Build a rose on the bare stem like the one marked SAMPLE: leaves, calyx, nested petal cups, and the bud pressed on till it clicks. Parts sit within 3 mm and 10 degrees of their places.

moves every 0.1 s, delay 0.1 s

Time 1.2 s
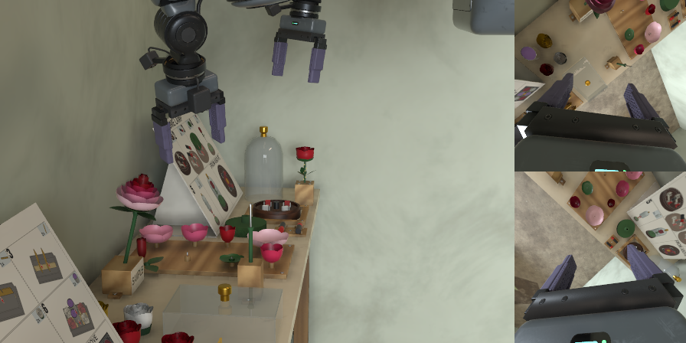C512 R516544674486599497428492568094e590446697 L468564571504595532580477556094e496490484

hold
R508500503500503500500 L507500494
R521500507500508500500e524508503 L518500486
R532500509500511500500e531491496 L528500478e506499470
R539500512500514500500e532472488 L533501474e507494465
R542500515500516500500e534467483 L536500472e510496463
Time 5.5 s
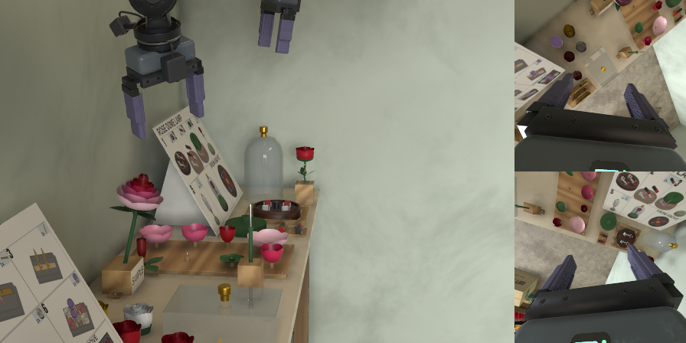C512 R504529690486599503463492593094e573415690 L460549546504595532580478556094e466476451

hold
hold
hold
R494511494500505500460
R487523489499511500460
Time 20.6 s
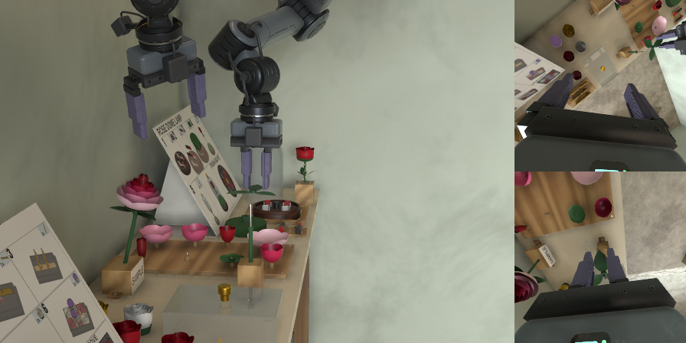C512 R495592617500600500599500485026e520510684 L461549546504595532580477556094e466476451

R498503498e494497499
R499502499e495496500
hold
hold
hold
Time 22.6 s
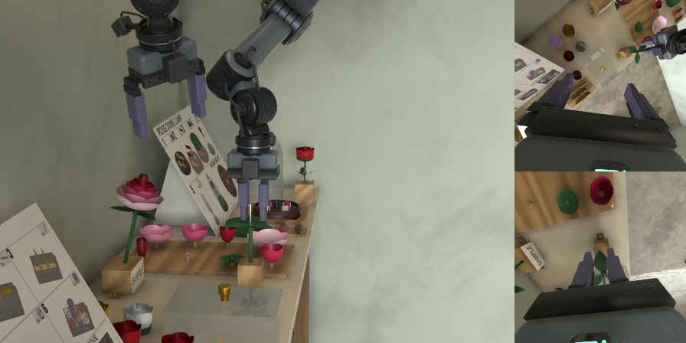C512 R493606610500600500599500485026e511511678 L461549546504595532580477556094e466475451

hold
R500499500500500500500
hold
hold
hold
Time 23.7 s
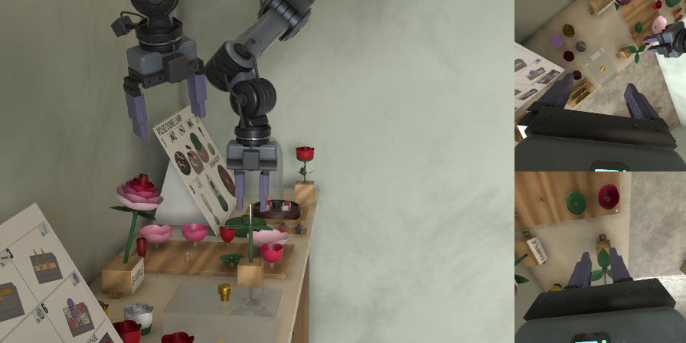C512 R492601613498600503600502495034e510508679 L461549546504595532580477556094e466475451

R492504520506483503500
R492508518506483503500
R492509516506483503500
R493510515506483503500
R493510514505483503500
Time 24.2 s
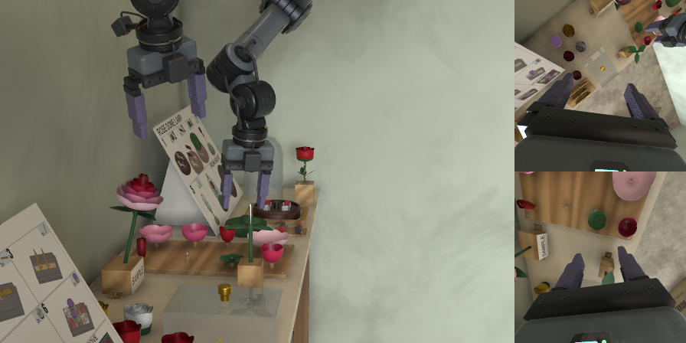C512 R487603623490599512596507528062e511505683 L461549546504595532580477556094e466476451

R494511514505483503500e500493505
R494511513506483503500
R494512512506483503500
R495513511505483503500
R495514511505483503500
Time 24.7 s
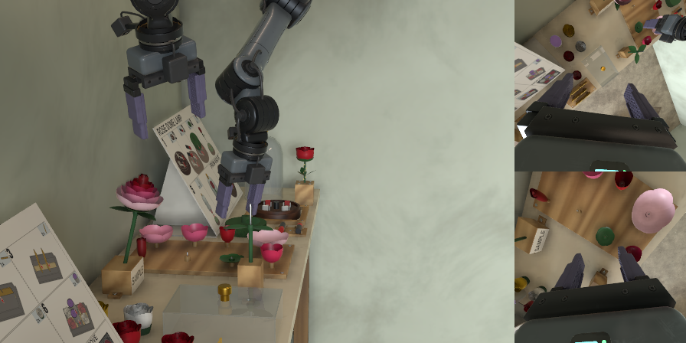C512 R484609630479596518581507559062e511502685 L461549546504595532580477556094e466476451

R494515510506483504500
R494517509506483504500
R495518509505483503500
R495519508505483503500
R496520506505485503500e496506493
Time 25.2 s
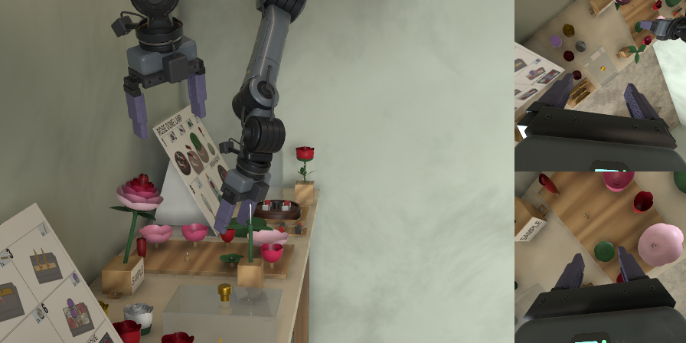C512 R481619636468593519557503582062e508500684 L461549546504595532580477556094e466476451

R498520502503490502500e504512495
R501518500501495501500e506513495
R501513499e504510495
R501509498500499500500e502506496
R500505499e502505498
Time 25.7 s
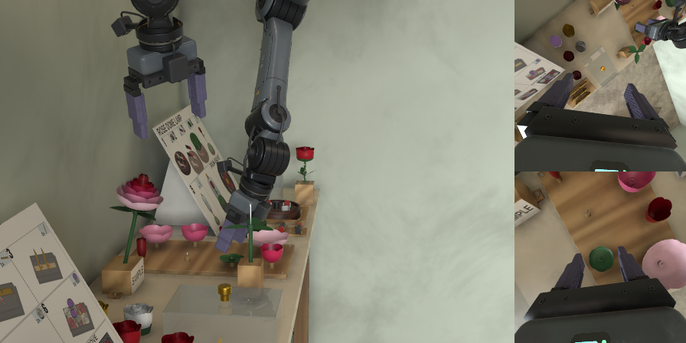C512 R480628638462590518543500590062e508505681 L461549546504595532580477556094e466476451

R500503499e504504500
hold
hold
hold
R500504501
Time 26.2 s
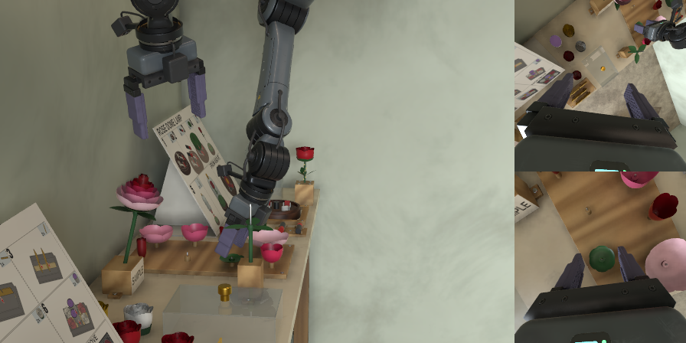C512 R480630637462591518543500590062e509507680 L461549546504595532580477556094e466476451

R500507501
R501509500
R501509500
R500506500
R500503500
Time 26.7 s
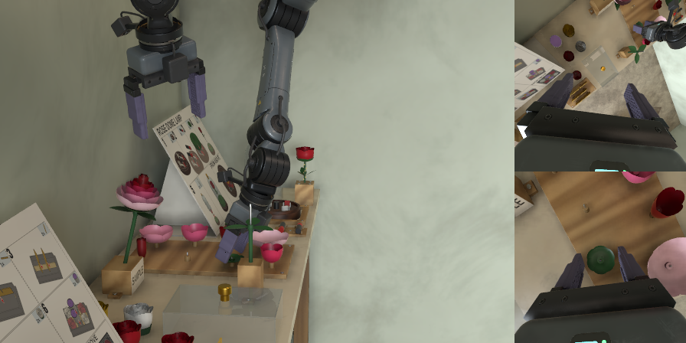C512 R480634638461590518543500590062e509509678 L461549546504595532580477556094e466476451

hold
R500501500
R500500500500500500485
hold
R500500500
hold
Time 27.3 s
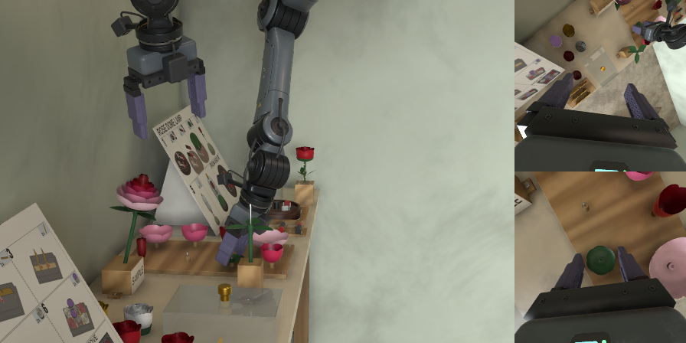C512 R480634637461591518543500590062e509510678 L461549546504595532580477556094e466476451

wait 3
R500500500500500500496
hold
hold
R500491500
R501480499
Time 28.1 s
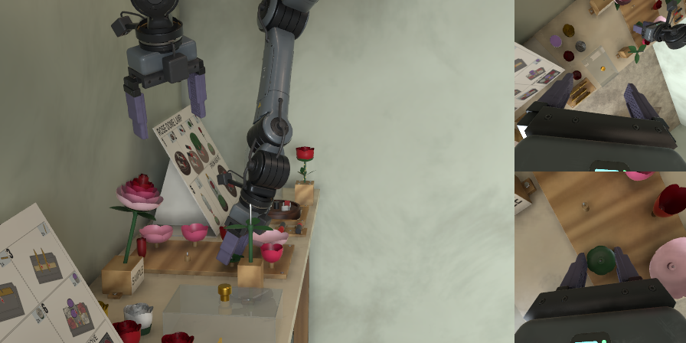C512 R480634637462591518543500590051e509510678 L461549546504595532580477556094e466476451

R501468495
R502460489
R504456483
R506457478
R507459474
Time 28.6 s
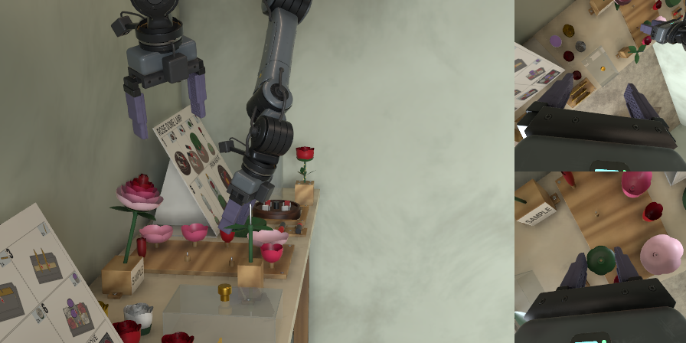C512 R482614632462591518543500590051e512502685 L461549546504595532580477556094e466476451

R507461472
R507469475e514517496
R506478478e515523491
R505481478e524532486
R505483479e537540481
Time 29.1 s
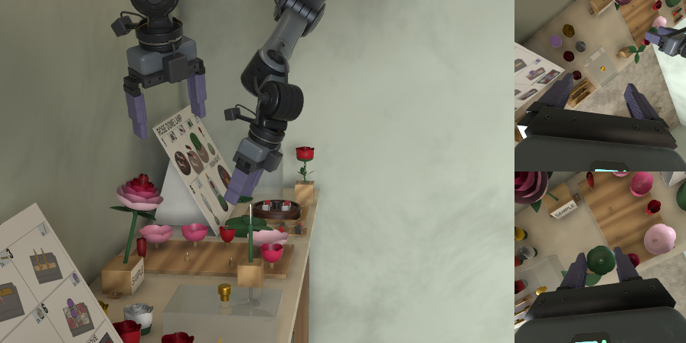C512 R485597618461591518543500590051e519507685 L461549546504595532580477556094e466476451

R506485477e548544476
R507486477e549539473
R508487477e537528476
R506492477
R505499479
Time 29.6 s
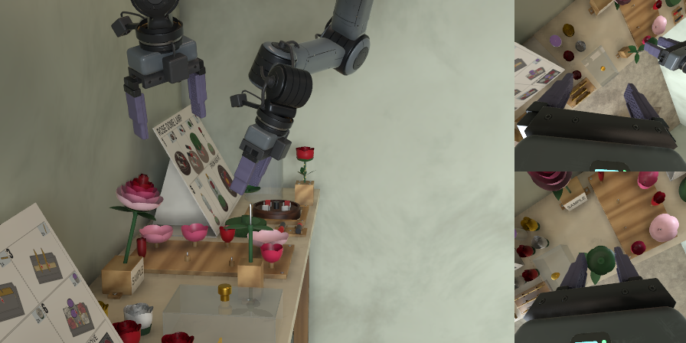C512 R489589606462591518543500590051e542527673 L461549546504595532580477556094e466476451

R503505487
R501509495
R500508500
R501505500
R501503500
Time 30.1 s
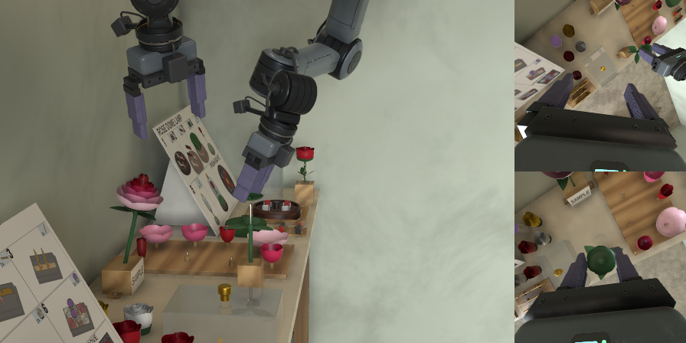C512 R490592601461590518543500590051e538529669 L461549546504595532580478556094e466476451

R500502500
hold
hold
R501500499
R501501499
R501503498
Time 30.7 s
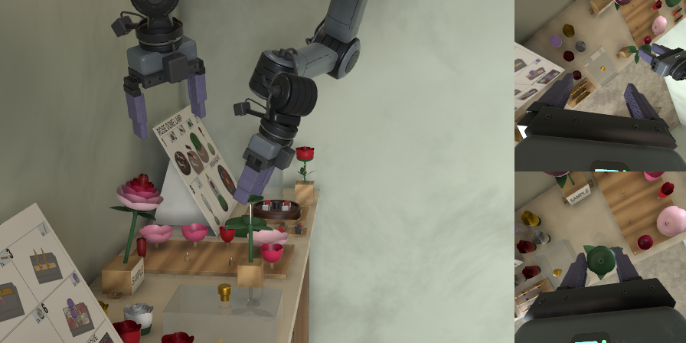C512 R490592601462591518543500590051e537529669 L461549546504595532580477556094e466476451

R500505499
R499506500
R500512500
R500517500
R499519499
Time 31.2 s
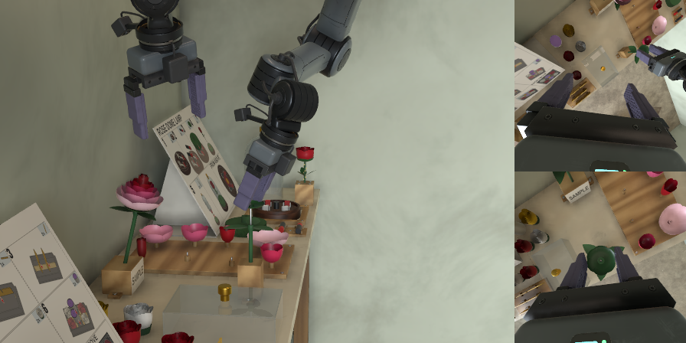C512 R490596601461590518543500590051e530527670 L461549546504595532580477556094e466476451

R500518500
R501512501
R501506501500500500510
R501502500500500500508
hold
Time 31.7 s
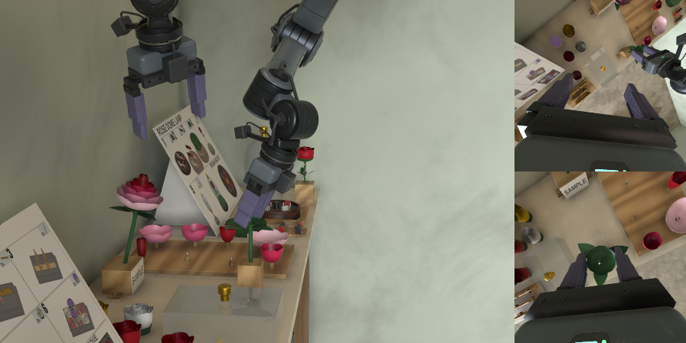C512 R490604601461590518543500590051e516522669 L461549546504595532580477556094e466476451

R500500500
hold
hold
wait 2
R498488502
R494478508500500499535
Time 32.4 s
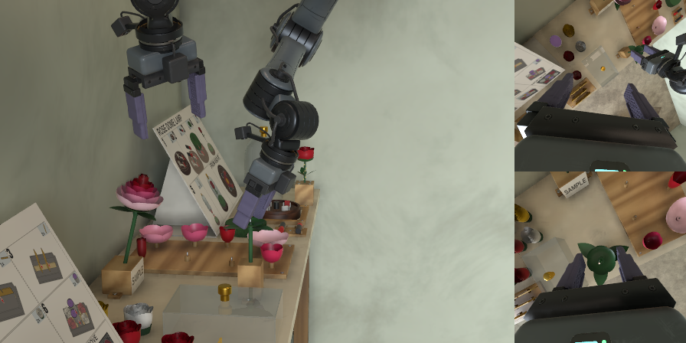C512 R490603601461590518543500590059e516522669 L461549546504595532580477556094e466476451

R487484525
R480494539
R478503546e468449537
R485511547e474446535
R494516548e487453529
